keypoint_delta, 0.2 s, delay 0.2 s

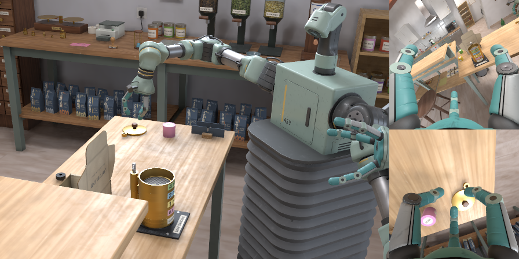R -197 683 1687, -21 98 -4, -53 -8 84, 46, tips 0 -31 147, 27 16 147, -27 15 147. L 339 456 972, -98 7 18, 19 4 98, 142, tips 0 82 147, 71 -41 147, -71 -41 147. Base. Camera 801, 2 40 92, 100 -4 0

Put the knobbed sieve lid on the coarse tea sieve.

R461549577543502502546511515t500500500i500500500m500500500 L500500500 B500500500
